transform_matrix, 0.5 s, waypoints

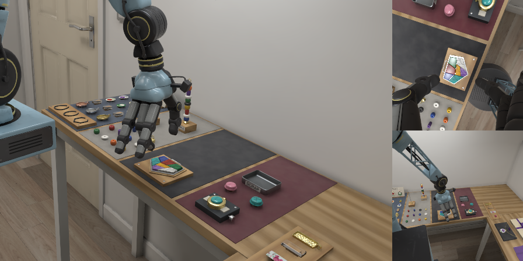R 365 -296 112, 12 -15 -98, -99 -14 -10, 76, tips 0 -50 175, 30 125 157, 0 49 177, -30 125 157. Base. Camera -342 -931 539, 74 55 -39, 63 -77 9
matrix: 0.118 -0.986 0.120 0.365 -0.980 -0.135 -0.146 -0.296 0.160 -0.101 -0.982 0.112; gripper: 0.076; thumb: 0.000 -0.050 0.175; index: 0.030 0.125 0.157; middle: 0.000 0.049 0.177; ring: -0.030 0.125 0.157
base: 0.000 0.000 0.000

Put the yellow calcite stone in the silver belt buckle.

matrix: 0.107 -0.977 0.184 0.361 -0.970 -0.143 -0.198 -0.292 0.220 -0.157 -0.963 0.136; gripper: 0.080; thumb: 0.000 -0.054 0.176; middle: 0.000 0.051 0.178
base: 0.000 0.000 -0.001
